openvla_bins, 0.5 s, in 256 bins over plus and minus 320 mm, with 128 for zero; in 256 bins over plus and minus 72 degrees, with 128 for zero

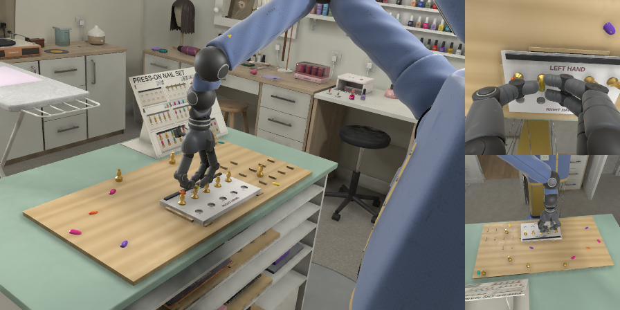R -107 87 1309, -9 92 37, 60 -25 76, 7, tips 0 -17 159, 15 10 159, -15 15 161. Base. Camera 1443, 9 -92 -37

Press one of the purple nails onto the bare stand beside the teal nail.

128 127 128 128 128 128 29 128 127 128 128 131 128 128 129 128 128 128 128
